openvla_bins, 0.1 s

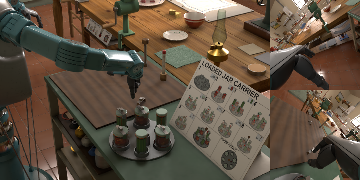R -3 11 1760, 1 86 51, 18 -51 84, 15, tips 15 25 124, 15 68 125, 6 43 74. L -538 -320 2268, 1 85 52, -55 44 -71, 96, tips 15 12 123, 21 -106 124, 4 -106 125. Base. Camera 1036, -1 -85 -52

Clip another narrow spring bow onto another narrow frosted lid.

132 126 139 128 140 136 40 128 128 128 128 128 128 128 128 128 128 128 128 128 128 128 255 128 128 128 128 128 128 128 128 128 128 128 128
